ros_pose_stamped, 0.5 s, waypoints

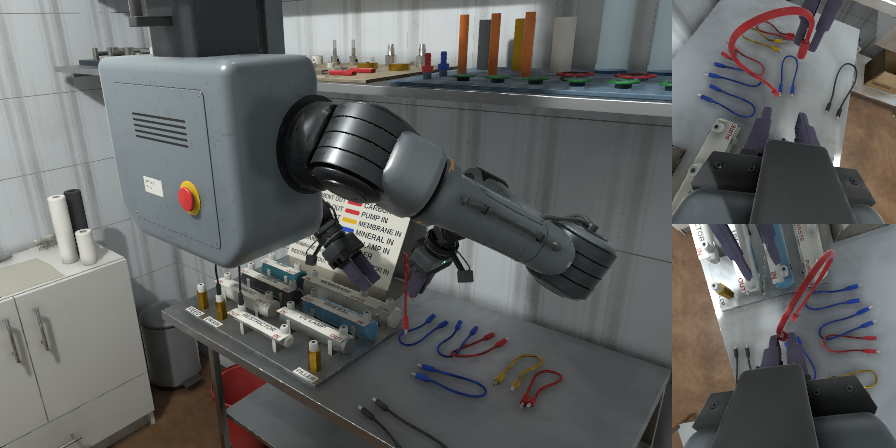R 430 -75 1064, 4 45 -89, 100 -9 0, 12. L 424 54 1042, 13 -71 -69, -98 -18 1, 36. Base. Camera -458 -658 1615, 69 63 -35, 67 -74 -3
right_pose: {position: {x: 0.4298, y: -0.0750, z: 1.0638}, orientation: {x: -0.718, y: -0.658, z: -0.170, w: 0.155}}
right_gripper: {position: 0.0124}
left_pose: {position: {x: 0.4236, y: 0.0536, z: 1.0421}, orientation: {x: 0.707, y: -0.587, z: 0.300, w: 0.255}}
left_gripper: {position: 0.0360}
base: {forward: 0.0000, left: 0.0000, turn_left: 0.000}

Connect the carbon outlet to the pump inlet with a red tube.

right_pose: {position: {x: 0.4300, y: -0.0751, z: 1.0640}, orientation: {x: -0.717, y: -0.658, z: -0.170, w: 0.155}}
right_gripper: {position: 0.0002}
left_pose: {position: {x: 0.4584, y: -0.0123, z: 0.9534}, orientation: {x: 0.721, y: -0.566, z: 0.212, w: 0.340}}
